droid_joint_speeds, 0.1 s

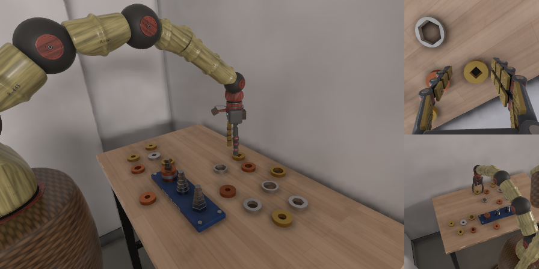R joints 13 55 16 54 0 54 36, 785 -170 63, -1 1 -100, 76 66 0, 76. Torso joints 324. Base. Camera 3 -643 533, 70 58 -41, 62 -79 -6

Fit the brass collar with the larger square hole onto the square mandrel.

[0.01, 0.31, -0.14, -0.33, -0.02, 0.20, 0.08, 0.43, 0.000, 0.000, 0.000, 0.00]
